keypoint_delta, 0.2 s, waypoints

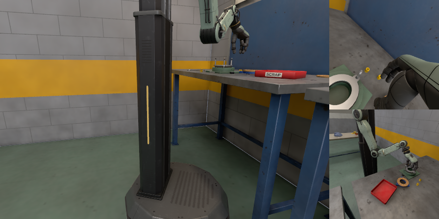R 512 -70 1338, 3 100 3, 88 -4 48, 54, tips 19 19 148, 31 93 150, 9 92 149, -13 48 79. Base. Camera 942, 0 26 97, 100 -1 0

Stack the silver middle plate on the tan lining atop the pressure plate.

R487483546496501501508500497t500499501i500500500m500500500r500500500 B500500500
